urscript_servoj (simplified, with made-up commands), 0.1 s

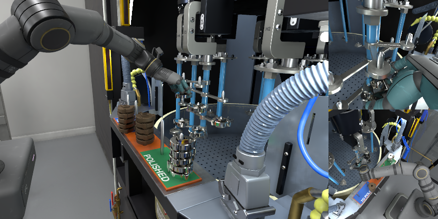R joints 24 50 65 84 81 -74 -32, 647 68 1008, 60 15 -79, 25 -97 0, 30, tips 12 10 105, 13 69 106, 5 37 55. Torso joints 524. Base. Camera 283 -549 1163, 41 86 -29, 90 -43 1
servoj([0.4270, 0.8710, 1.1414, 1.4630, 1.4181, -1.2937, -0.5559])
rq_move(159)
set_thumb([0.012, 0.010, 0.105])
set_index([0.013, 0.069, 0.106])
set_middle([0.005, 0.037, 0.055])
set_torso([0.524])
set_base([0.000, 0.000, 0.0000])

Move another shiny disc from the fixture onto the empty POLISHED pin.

servoj([0.5589, 0.7571, 1.2099, 1.6491, 1.4710, -1.2866, -0.4929])
rq_move(205)
set_thumb([0.014, 0.030, 0.102])
set_index([0.015, 0.049, 0.103])
set_middle([0.005, 0.037, 0.054])
set_base([0.000, 0.000, 0.0001])
